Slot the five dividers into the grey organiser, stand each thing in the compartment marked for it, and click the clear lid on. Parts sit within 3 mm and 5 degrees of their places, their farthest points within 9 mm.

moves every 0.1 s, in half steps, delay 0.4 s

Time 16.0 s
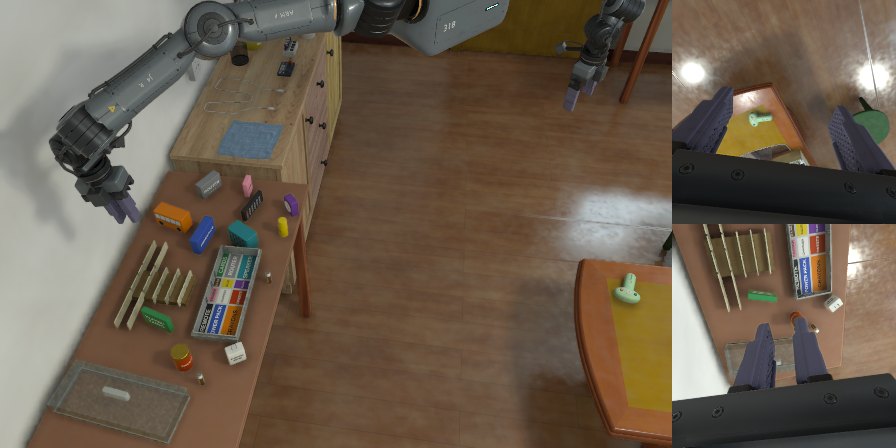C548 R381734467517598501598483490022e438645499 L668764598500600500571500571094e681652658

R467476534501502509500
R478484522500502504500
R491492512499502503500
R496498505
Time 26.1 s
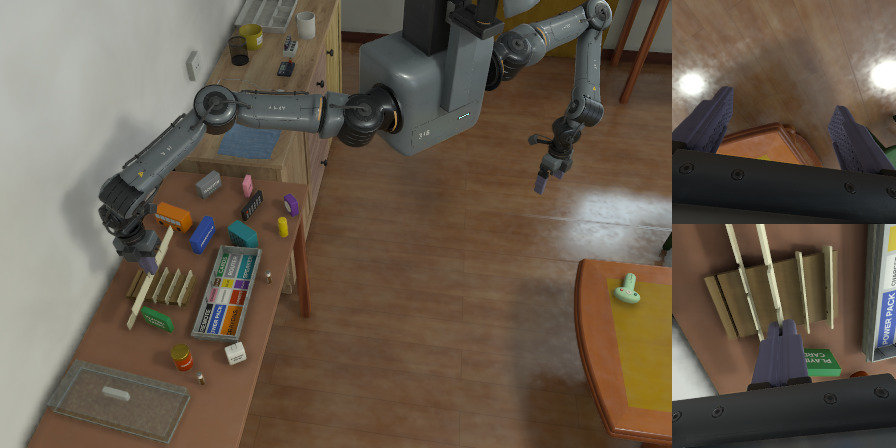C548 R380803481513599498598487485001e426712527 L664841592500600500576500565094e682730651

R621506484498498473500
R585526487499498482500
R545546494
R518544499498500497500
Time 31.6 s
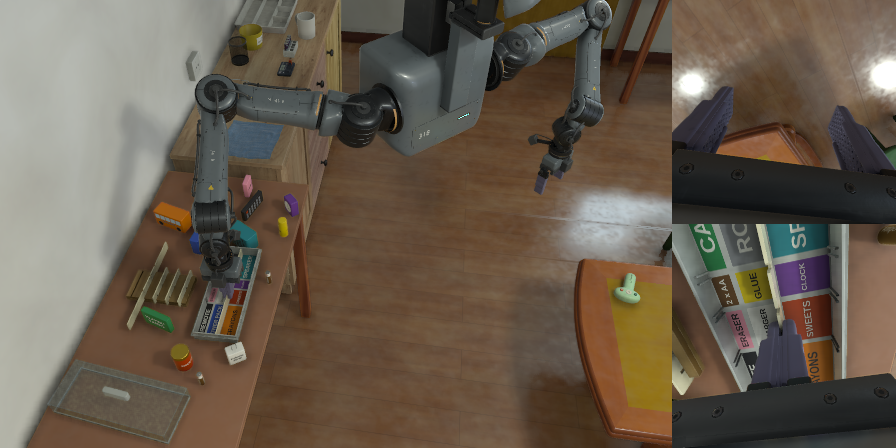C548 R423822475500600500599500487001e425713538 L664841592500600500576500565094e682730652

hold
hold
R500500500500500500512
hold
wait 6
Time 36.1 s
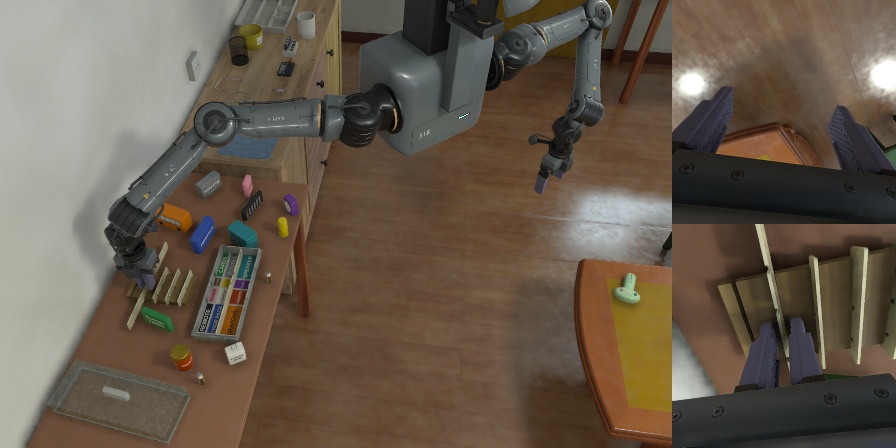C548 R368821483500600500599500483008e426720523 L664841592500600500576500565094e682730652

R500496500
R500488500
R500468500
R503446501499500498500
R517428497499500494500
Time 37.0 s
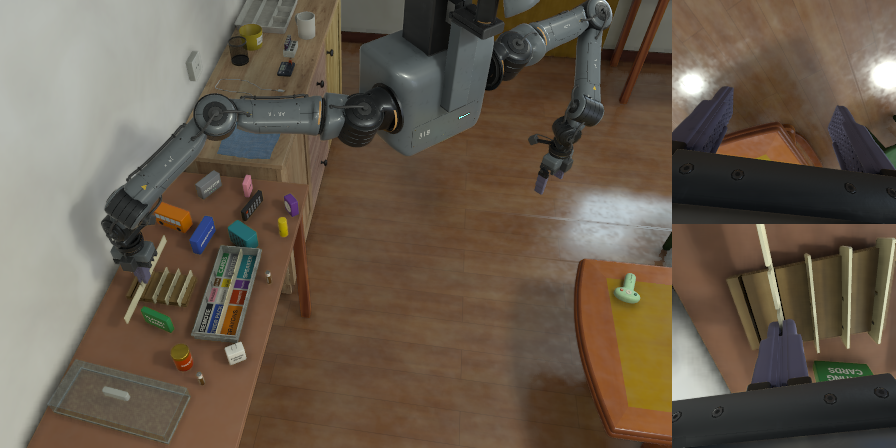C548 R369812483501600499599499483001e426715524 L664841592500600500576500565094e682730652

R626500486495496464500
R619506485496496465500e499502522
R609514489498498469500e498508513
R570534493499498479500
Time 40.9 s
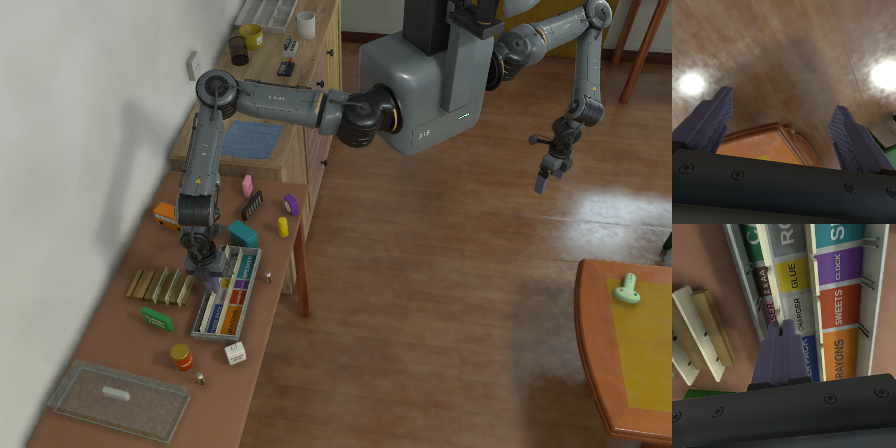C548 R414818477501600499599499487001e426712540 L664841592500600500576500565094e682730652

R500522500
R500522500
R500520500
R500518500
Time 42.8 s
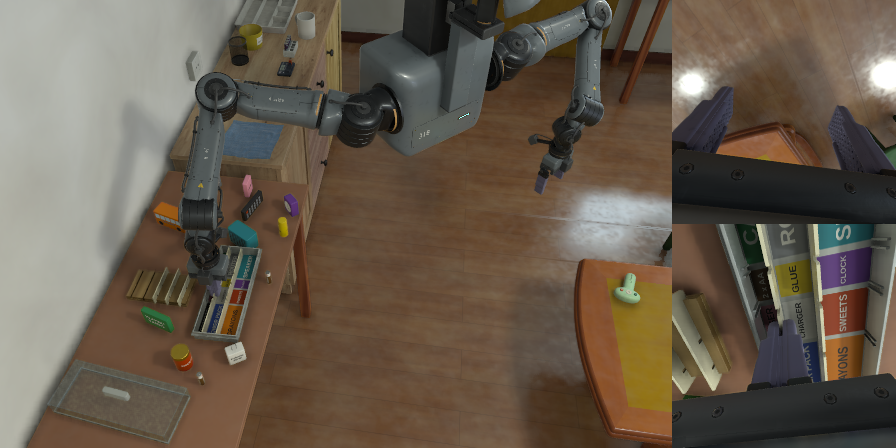C548 R414821477500600499599500487005e426712539 L664841592500600500576500565094e682730652

R499482498
R498460501500500500509
R498444501
R500434500
R500446500
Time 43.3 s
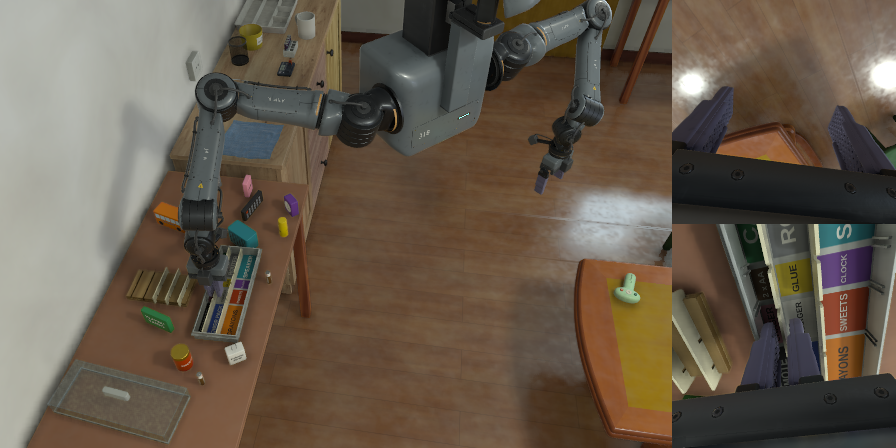C548 R414821477500600499599500487013e426712539 L664841592500600500576500565094e682730652

R500466500
R502484499
hold
R500500500
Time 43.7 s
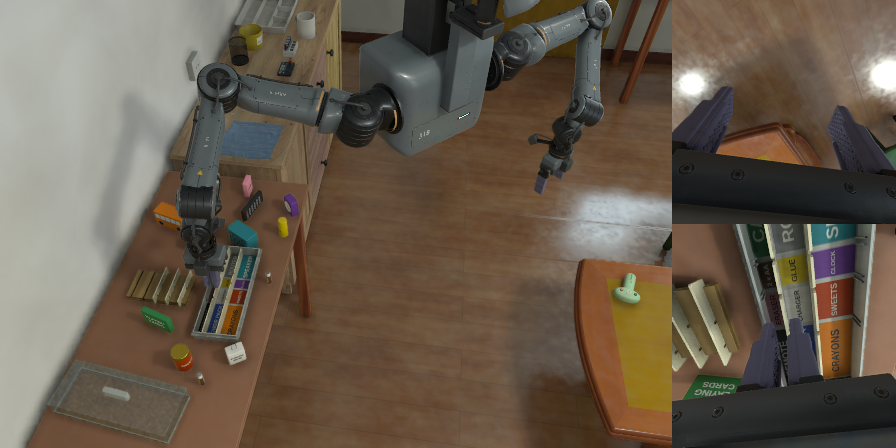C548 R414810477500600499599500487013e427707542 L664841592500600500576500565094e682730652

hold
hold
hold
R500498500 L500498500
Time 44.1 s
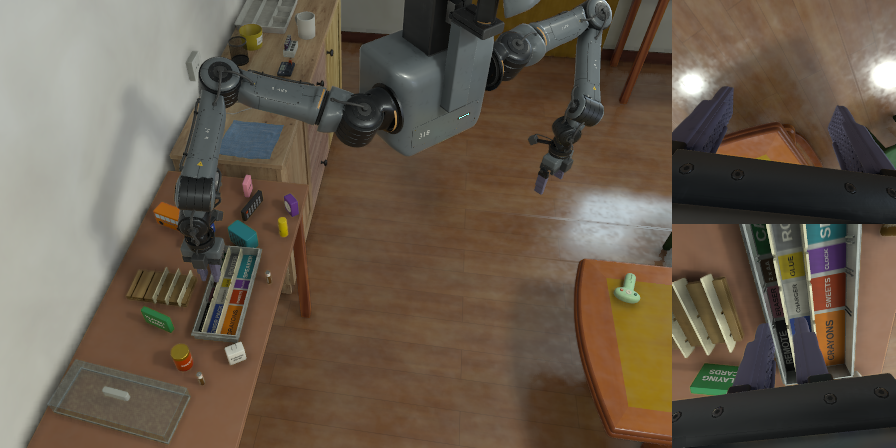C548 R414805477500600499599500487022e428705543 L664841592500600500576500565094e682730652

R500488500e498494501 L500490500e500488500
R500474500e498478501 L500476500e502474499
R500462500e499462498 L502462499e502462499
R500454500e502454499 L500452500e498456501
R500450500e503456501 L500448500e498456504
R500458500e500464500 L498458501e498464504
R500462500e499462498 L500462500e500462500
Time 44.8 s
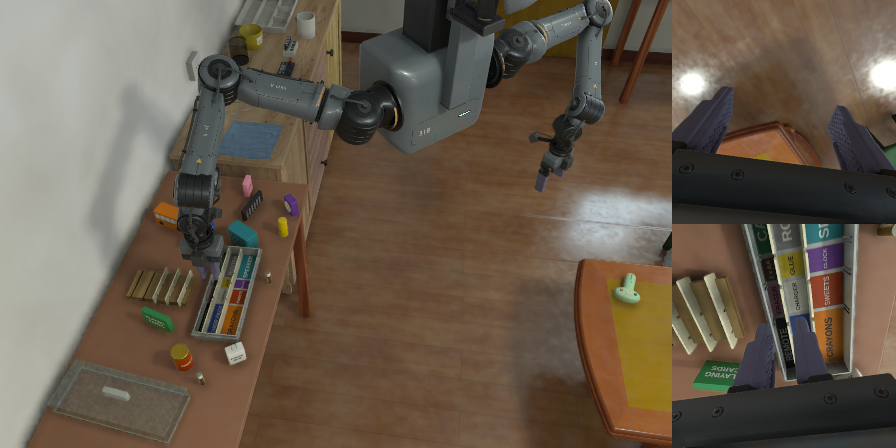C548 R414802477500600499599500487022e428703544 L664838593500600500576500565094e682727652

R500458500e499458498 L502458499e502458499
R500458500e500458500 L500458500e500458500
R500460500e500460500 L500460500e500458500
R500462500e499462498 L498464501e502460499
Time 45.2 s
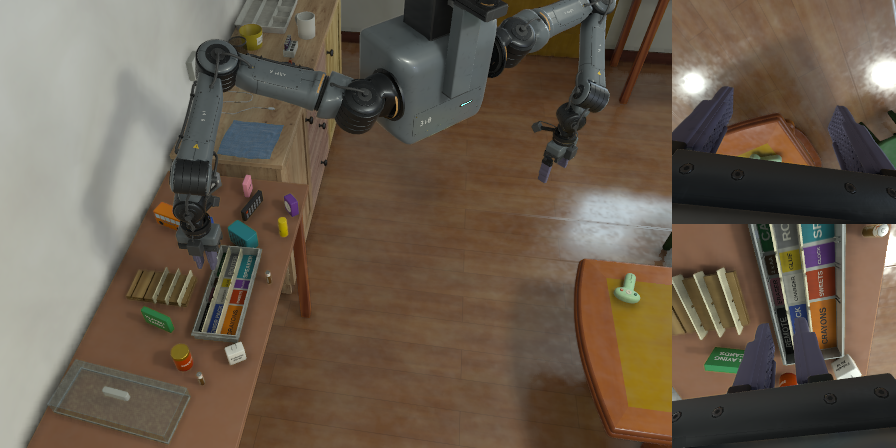C548 R414792477500600499599500487022e428693544 L664828593500600500576500565094e681718652

R500462500e499460498 L500462500e501460497
R500466500e498460497 L502464499e502460496
R501478502e498470497 L500476500e504470495
hold
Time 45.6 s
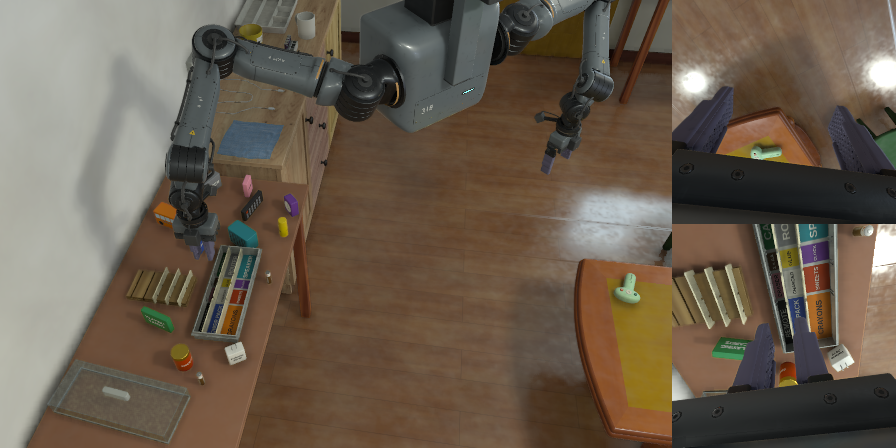C548 R414782477500600499599500487022e428684544 L664819593500600500576500565094e682708652

R500498500
hold
hold
hold
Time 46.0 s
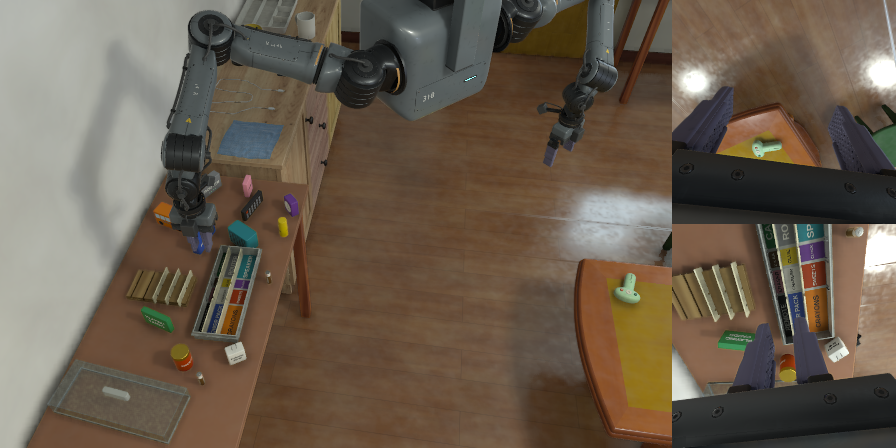C548 R414775477500600499599500487022e427676544 L664811592500600500576500565094e682700652

R500498493500492500500
R501498486500480500500
R504498472500464500500
R507500461500450500500
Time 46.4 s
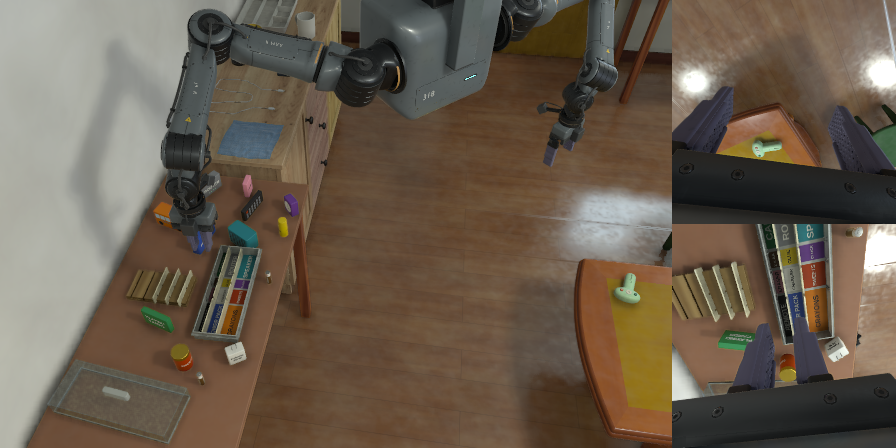C548 R414775477500600499599500487022e427676544 L664811593500600500576500565094e682700652

R506500455501442502500
R506500452500438500500
R506500452500438500500
R506500452500438500500
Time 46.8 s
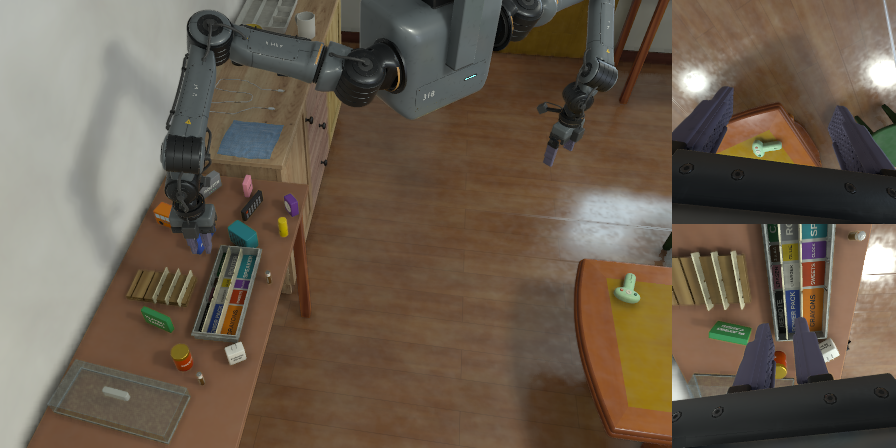C548 R415775474500600499600500503022e427675540 L664811593500600500576500565094e682700652

R506500452500438500500
R506500452500438500500e506506455
R508500451500436500500
R506500452500436500500
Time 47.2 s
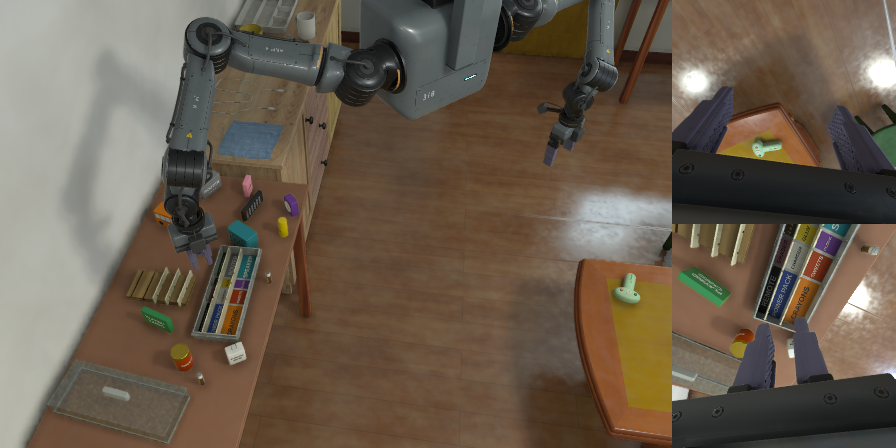C548 R416775463500600500588500547022e428673529 L664811592500600500576500565094e682700652

R506498452500438500500
R506500452500438500500
R506500452498436501500
R506500452498436501500
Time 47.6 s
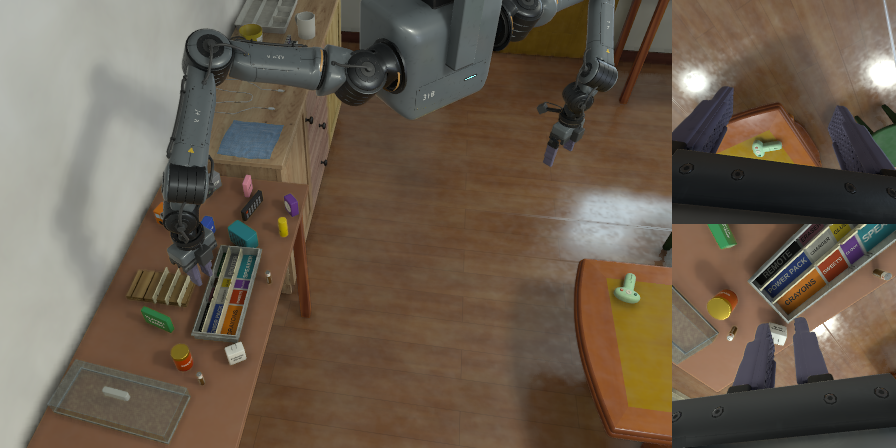C548 R418775452501600500556499583022e430674519 L664811592500600500576500565094e682700652

R506504455500438500500
R506512459500438500500
R504520467500436500500
R503526477500436500500
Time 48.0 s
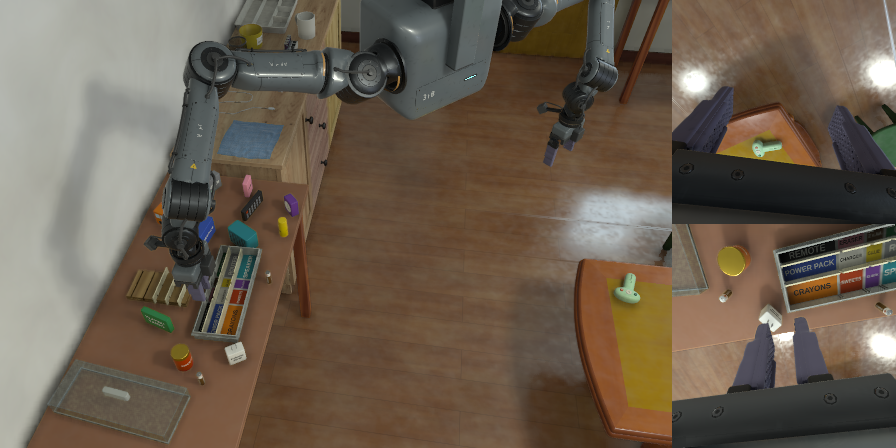C548 R419775442500600500510500599022e432675508 L664811592500600500576500565094e682700652

R502528487498438501500
R500530496498438501500
R499530498500436500500
R499528498500436500500
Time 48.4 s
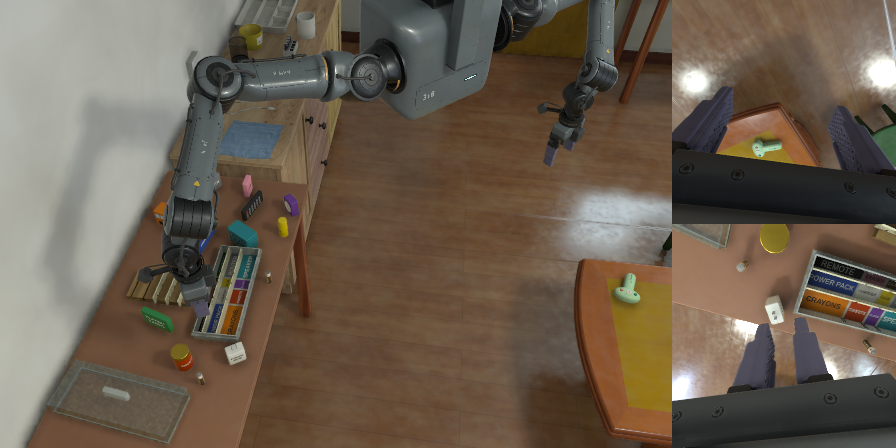C548 R420777433500600501463499593022e435678499 L664811592500600500576500565094e682700652

R500528500500438500500
R501528502500438500500e501510495
R500528500499438498500
R500528500499438498500
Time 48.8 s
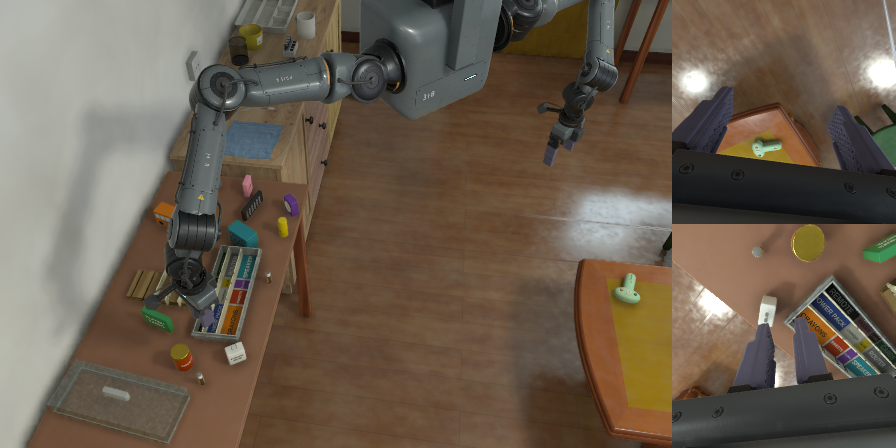C548 R420784431500600501423499564022e437679495 L664811593500600500576500565094e682700652

R500528500500436500500
R502532499500440500500
R500544500500464500500
R498552501498486501500
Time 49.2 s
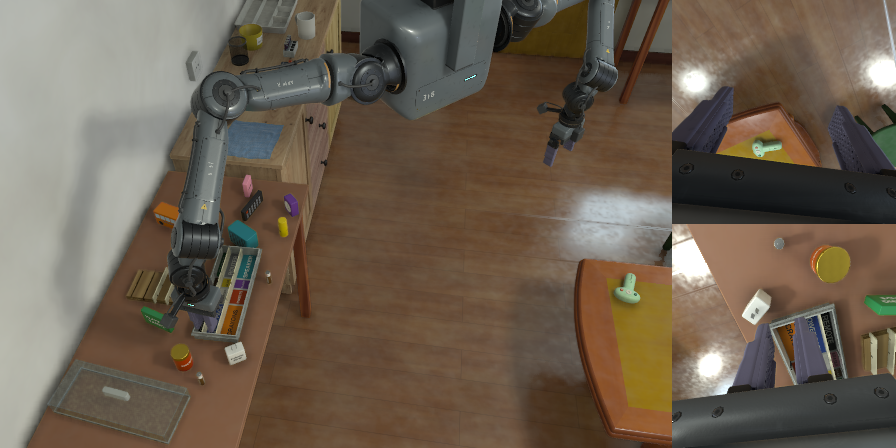C548 R420790431500600501402500521022e438681493 L664811592500600500576500565094e682700652

R500542500
R500526500500500500500
R499512498
hold
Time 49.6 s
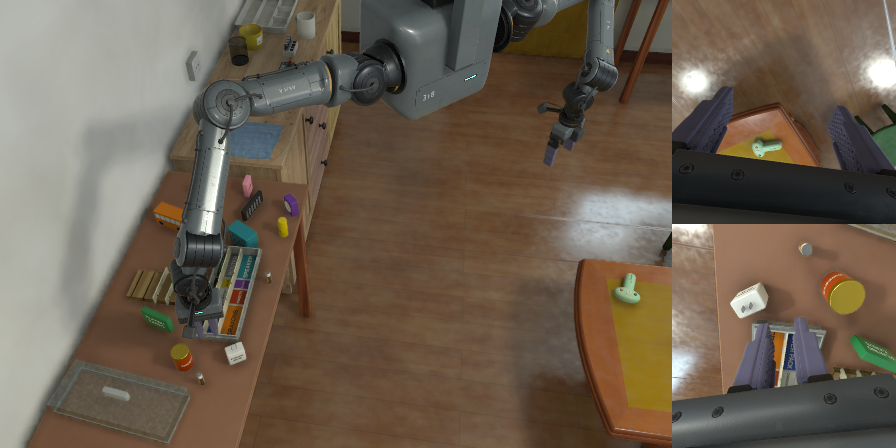C548 R420798431500600501402500481022e439685490 L664811592500600500576500565094e682700652

hold
B500500499
B500500491
B501500477
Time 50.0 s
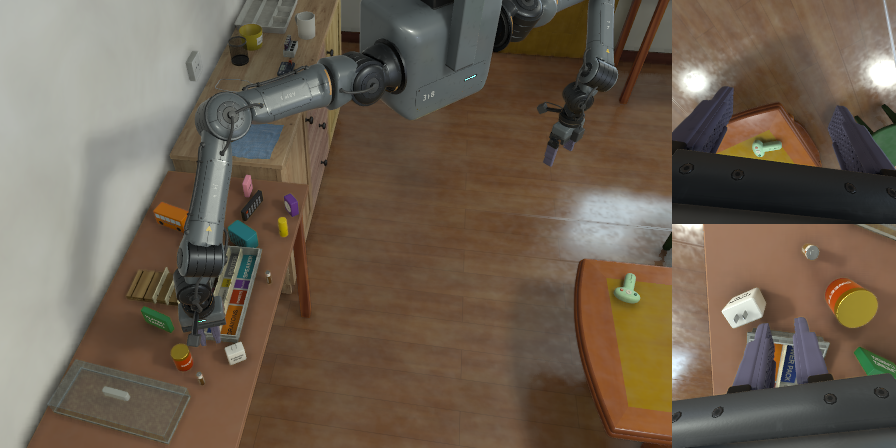C548 R420805431500600500402500480022e439689489 L664811592500600500576500565094e682700652

R498500501 B501500460
B502501447
B502501438
B502501434
B502500435
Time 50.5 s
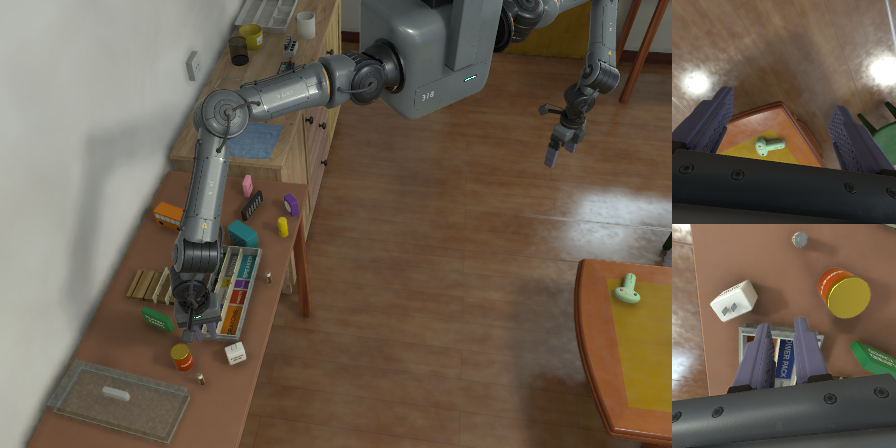C548 R416805435500600500401500483022e436689493 L665811589500600500578500563094e684700648

B502500440
B501501449
B501501462
B501500478
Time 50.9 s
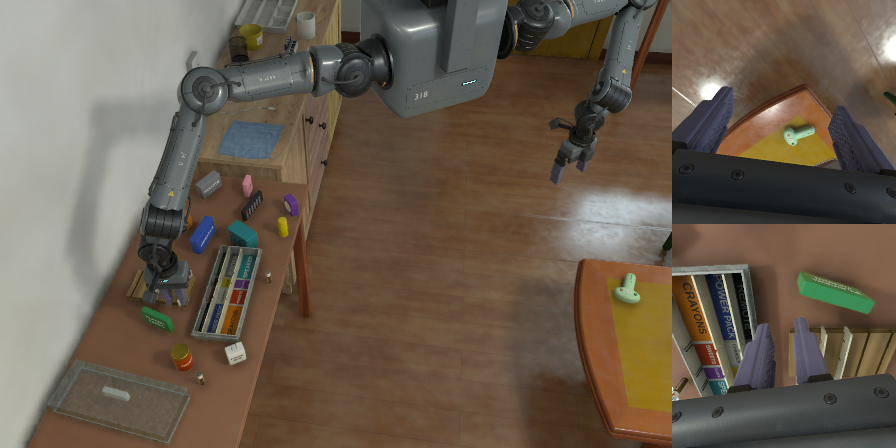C548 R393805463500600500400500501022e423689515 L666811568500600500588500548094e696700622

hold
hold
hold
hold
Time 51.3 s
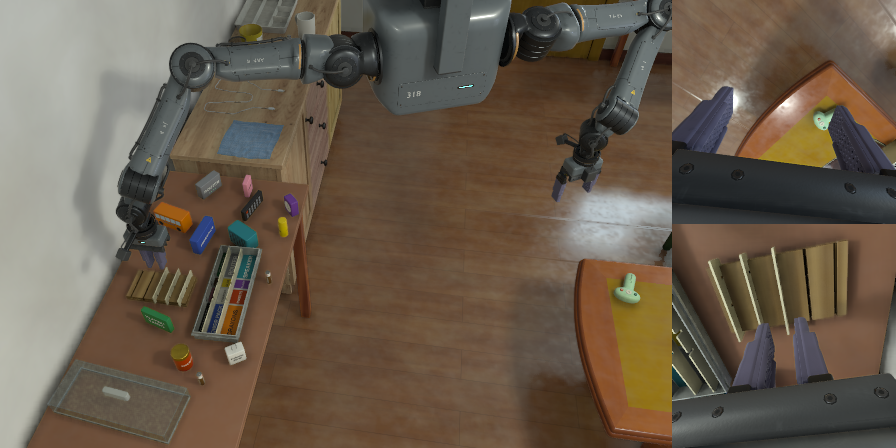C548 R377805490500600500401500517022e416689537 L663811550500600500594500533094e702700599

hold
R503502494
R509508488
R511524487500498500500
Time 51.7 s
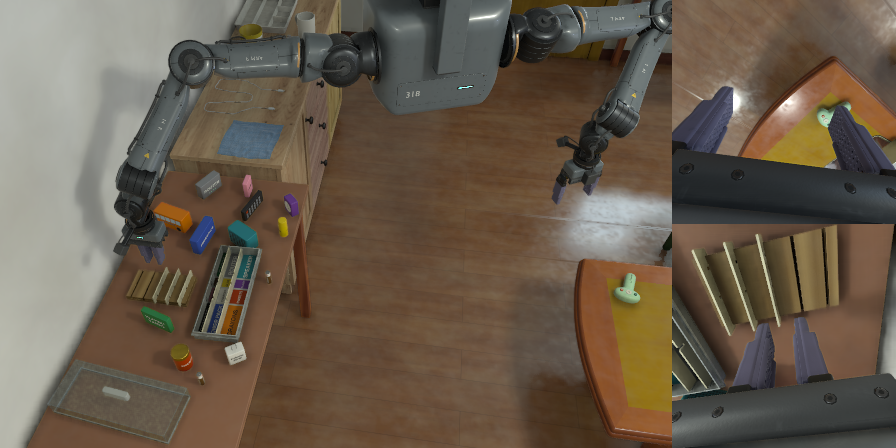C548 R376805492500600500402500518022e415689538 L663811549500600500595500532094e702700597

R507540489
R505554492
R502556496
R500544500
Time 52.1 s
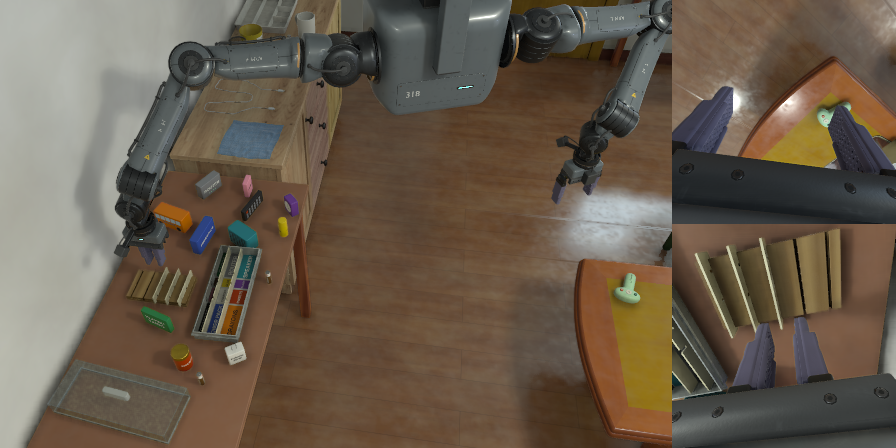C548 R377806490500600500402500518022e415691538 L663811549500600500595500532094e702700597

R498526501498500501478
R497514499
R500508500
hold
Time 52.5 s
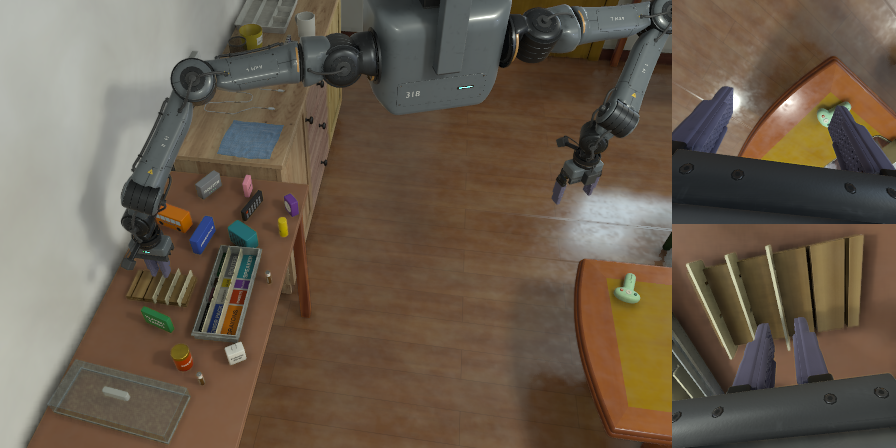C548 R378816489500600500402500517022e415700535 L663811549500600500595500532094e702700597

R500500500
hold
hold
hold
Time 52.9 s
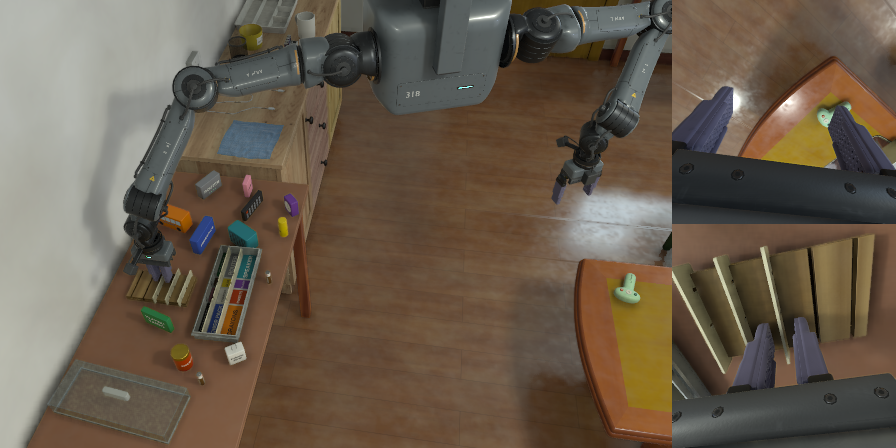C548 R378821489500600500402500517022e415704535 L663811549500600500595500532094e702700597

hold
R500494500
R500486500
R498464501
R502444499
R511430496501510497500
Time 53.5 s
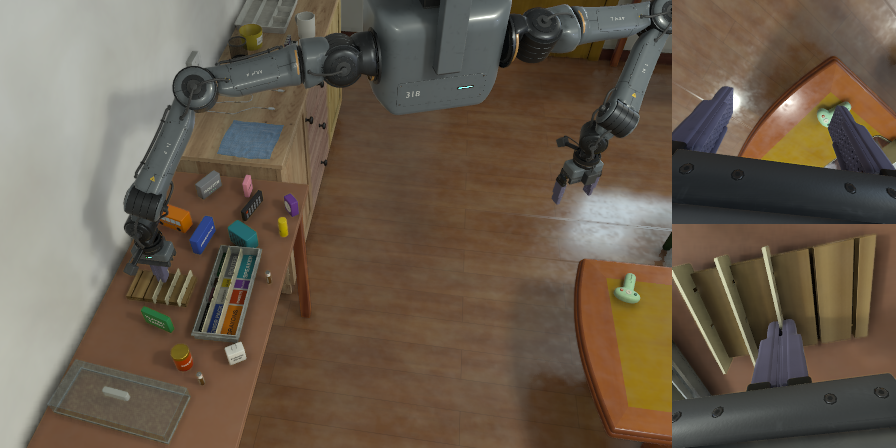C548 R378821489500600500402500517001e415704535 L663811549500600500595500532094e702700597

R530430492500524493500
R550454487497542488500
R565484480493556483500
R573498478490560483500
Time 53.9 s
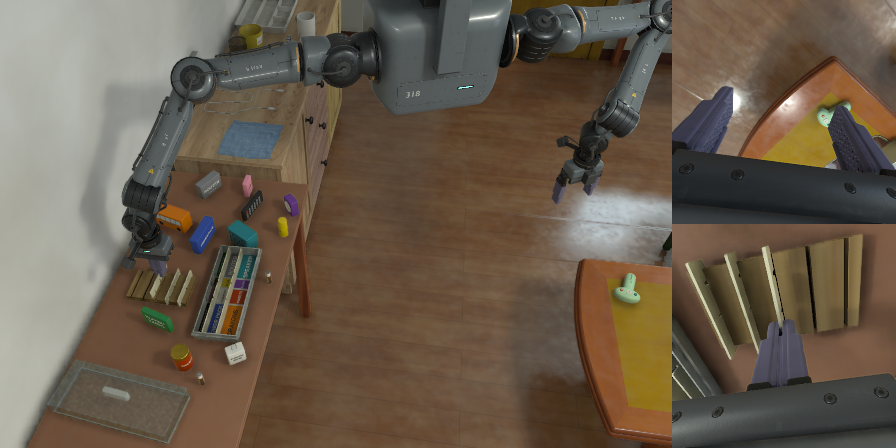C548 R378813489500600500402500517001e415697536 L663811549500600500595500532094e702700597

R571500474491562485500
R569500475489562486500
R569498475486562488500
R567498476485564490500
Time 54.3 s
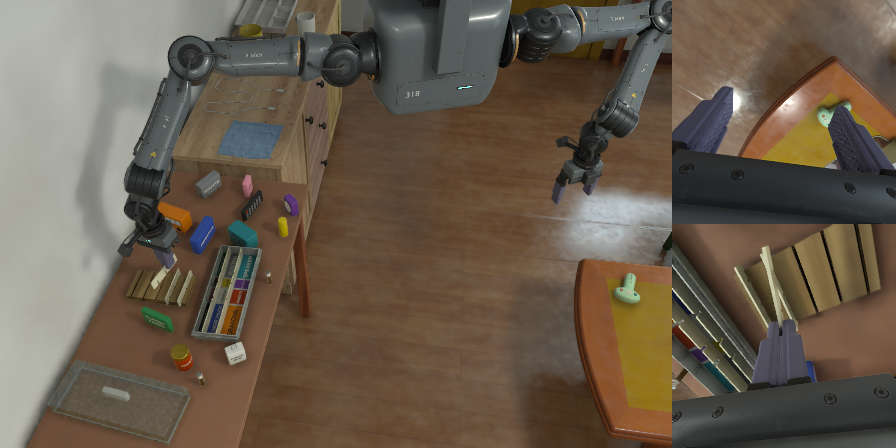C548 R388803485507600496411508545001e415687540 L663811549500600500595500532094e702700597

R566500475485564490500
R565498473483562491500
R564498474483562494500
R562504475483562499500
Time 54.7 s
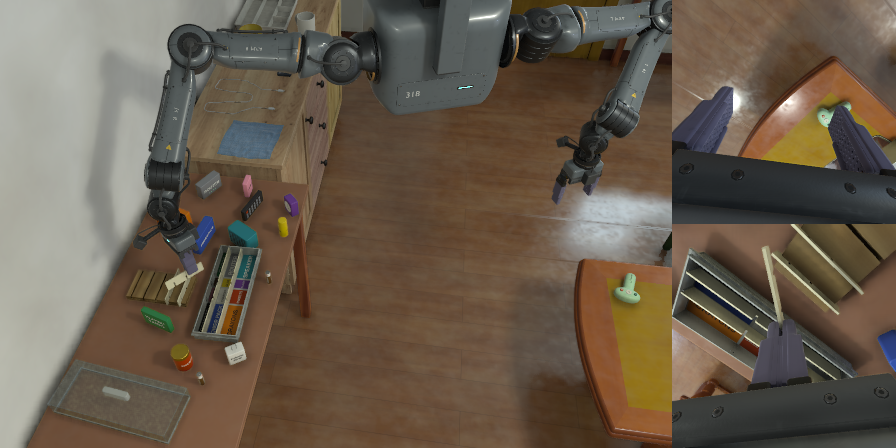C548 R403803480512598482443522579001e415683545 L663811549500600500595500532094e702700597

R557512478484554500500
R538532486490532499500
R518550494
R505544497500502500500
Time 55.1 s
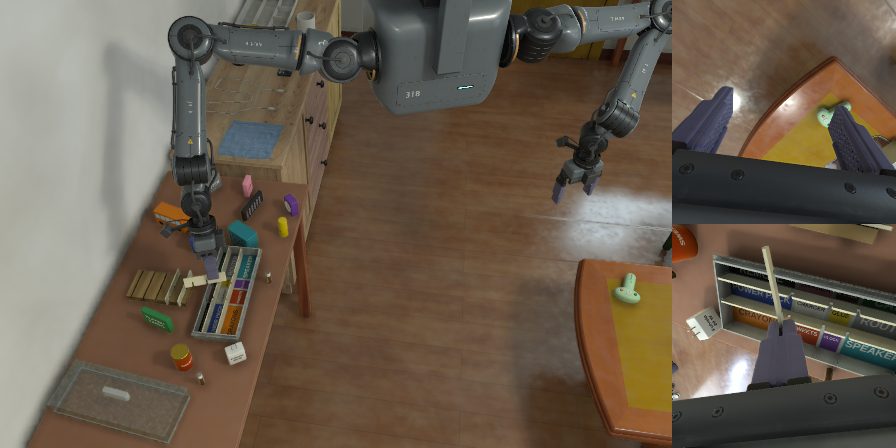C548 R418803474505594465487535593001e415682550 L663811549500600500595500532094e702700597

R500528500
R498514501
hold
hold
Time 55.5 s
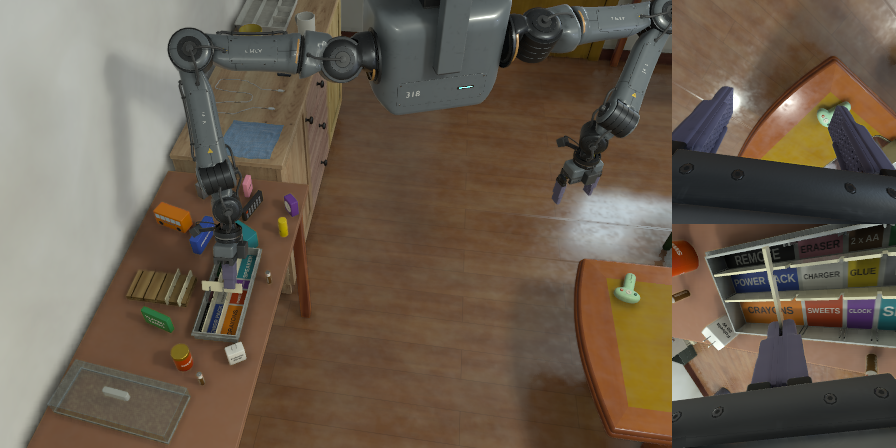C548 R427809471495591458511542590001e414688546 L663811549500600500595500532094e702700597

hold
hold
hold
hold
R501504502
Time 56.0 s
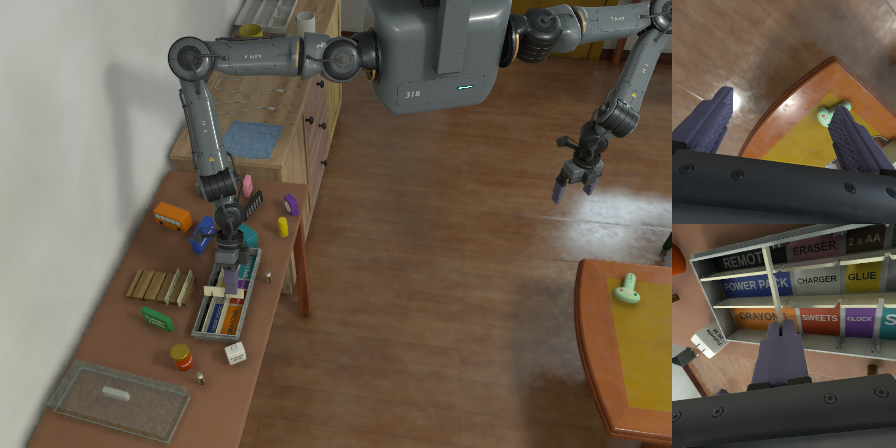C548 R427813471495591458512542590001e414690544 L663811549500600500595500532094e702700597

R503510501
R503512501
R500512500
R500512500
R500512500
R500516500
R501516502
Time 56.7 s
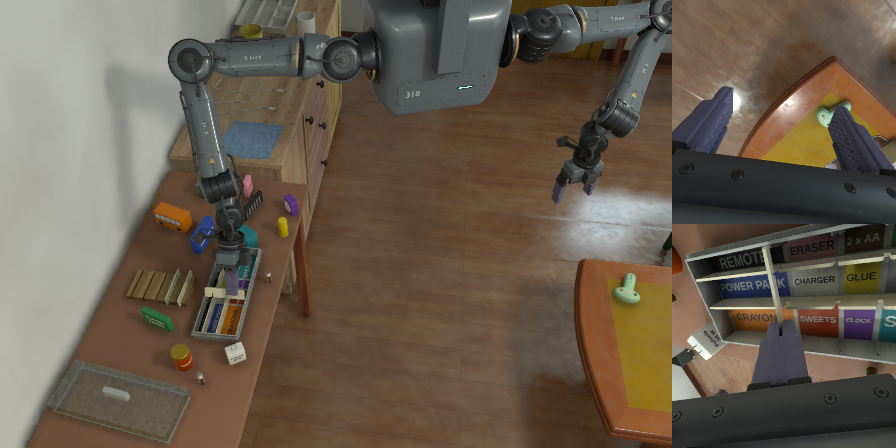C548 R427815471495591458512542590001e414691544 L663811549500600500595500532094e702700597

R500516504
R501518506501500497500
R501518509
R502520511503500498500
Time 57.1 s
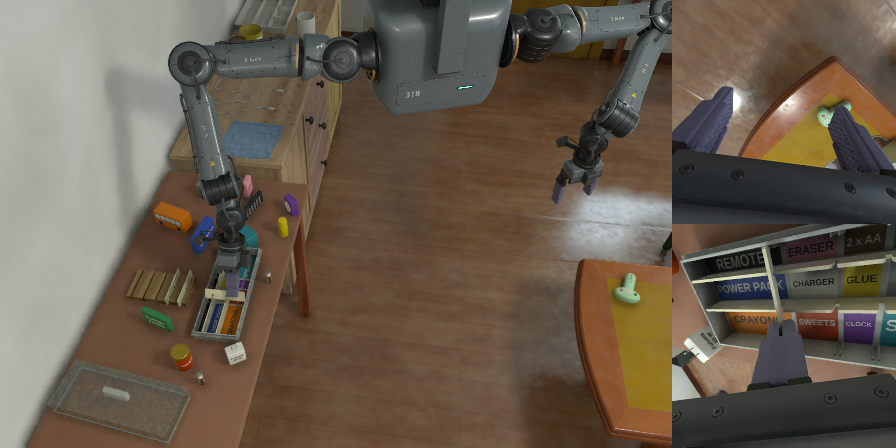C548 R427816471494590458511543590001e414693543 L663811549500600500595500532094e702700597

R502520511512500497500
R501520509523500496500
R501520506531500493500
R500520504536500495500
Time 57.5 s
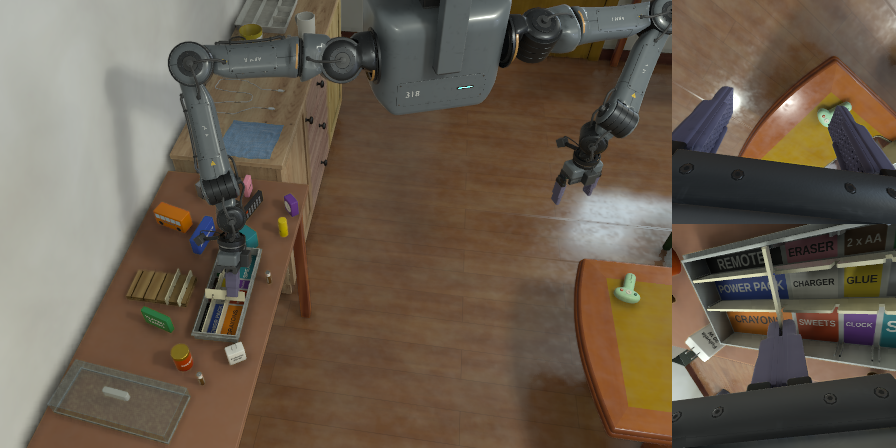C548 R427816471494590456511544589001e414692543 L663811549500600500595500532094e702700597

R501522502538500494500
R500520500536500490500
R499516498533498490500
R499510498525498492500
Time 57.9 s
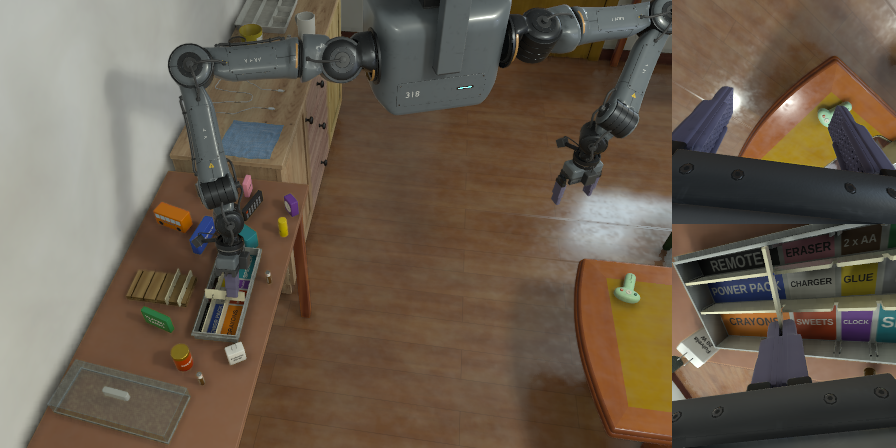C548 R427816471495594467512533594001e414694541 L663811548500600500595500532094e702700597

R500506500513500495500
R501504502505500497500
R501504502
hold
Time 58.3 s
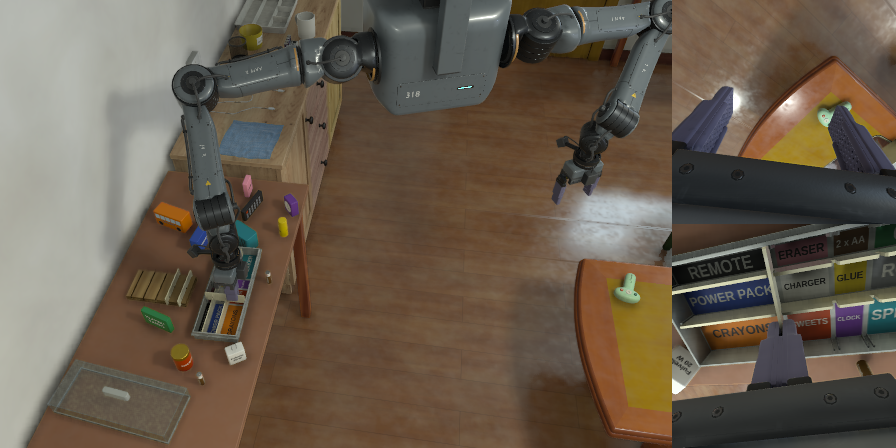C548 R427818470498600493512507599001e416704533 L663811549500600500595500532094e702700597

hold
R500510500
R500514500
R501518502
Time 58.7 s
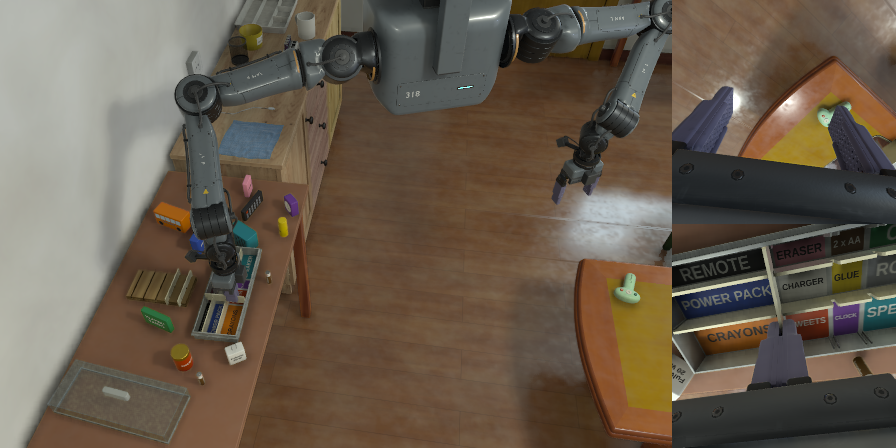C548 R427818470500600500512500599001e417707530 L663811549500600500595500532094e702700597

R501518502500500496500
R500516500
R500514500
hold
R501510502
